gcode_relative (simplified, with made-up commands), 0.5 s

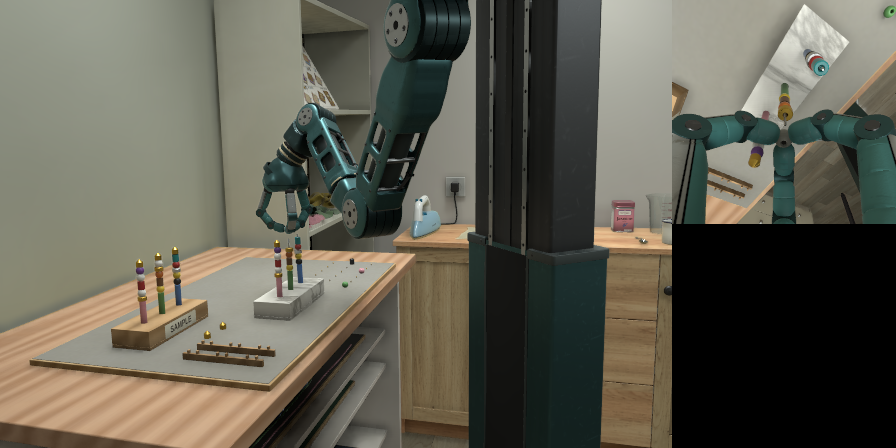R 183 -419 170, 0 0 -100, -81 59 0, 10, tips 0 -13 135, 11 7 136, -11 6 136. Base. Camera 576 883 405, -36 -92 -16, -93 36 -3

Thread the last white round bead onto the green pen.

G91 G1 X-0.7 Y0.8 Z-15.7 A0.0 B0.0 C0.0 S0.0
